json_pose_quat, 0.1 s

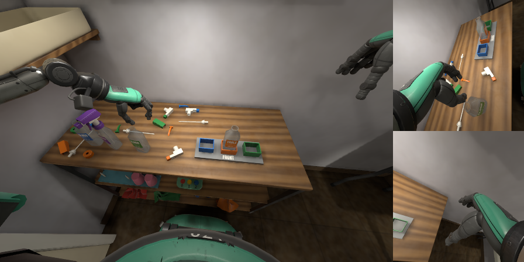R 477 -351 355, 0 0 -100, 98 -18 0, 96, tips 15 -12 123, 21 106 124, 4 106 125, -13 107 122, -28 104 102. L 429 249 206, 0 1 -100, -64 77 1, 40, tips 15 -20 124, 24 -75 125, 7 -75 125, -10 -40 66, -22 -39 60. Base. Camera 127 9 543, 62 8 -78, 11 -99 -1
{"right": {"position": [0.477, -0.351, 0.355], "rotation": [0.001, 0.767, 0.642, 0.000], "gripper": 0.096, "thumb": [0.015, -0.012, 0.123], "index": [0.021, 0.106, 0.124], "middle": [0.004, 0.106, 0.125], "ring": [-0.013, 0.107, 0.122], "little": [-0.028, 0.104, 0.102]}, "left": {"position": [0.429, 0.249, 0.206], "rotation": [0.002, -0.341, 0.940, 0.004], "gripper": 0.040, "thumb": [0.015, -0.020, 0.124], "index": [0.024, -0.075, 0.125], "middle": [0.007, -0.075, 0.125], "ring": [-0.010, -0.040, 0.066], "little": [-0.022, -0.039, 0.060]}, "base": [0.000, 0.000, 0.000]}

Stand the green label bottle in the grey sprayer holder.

{"right": {"position": [0.477, -0.352, 0.355], "rotation": [0.002, 0.767, 0.642, -0.001]}, "left": {"position": [0.424, 0.286, 0.191], "rotation": [0.002, -0.308, 0.951, 0.004], "little": [-0.021, -0.039, 0.059]}}
